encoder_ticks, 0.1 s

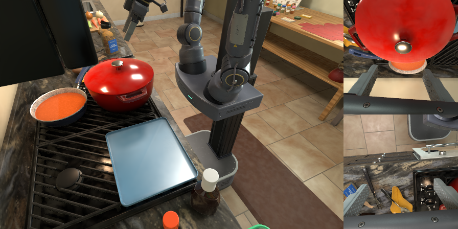R joints -4 -18 -6 98 -22 99 -6, 266 -346 302, 0 0 -100, 0 100 0, 110. L joints -35 17 19 93 -42 67 52, 434 -20 298, 52 -10 -85, 18 98 0, 75. Torso joints 588. Base. Camera 575 742 575, -29 -67 -68, -92 40 0
2007,1838,1980,3161,1796,3174,1981,110,1654,2242,2267,3102,1567,2809,2645,75,588,0,0,2048

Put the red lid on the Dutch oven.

2007,1838,1980,3160,1796,3174,1981,110,1654,2242,2267,3102,1567,2808,2645,75,587,0,0,2048
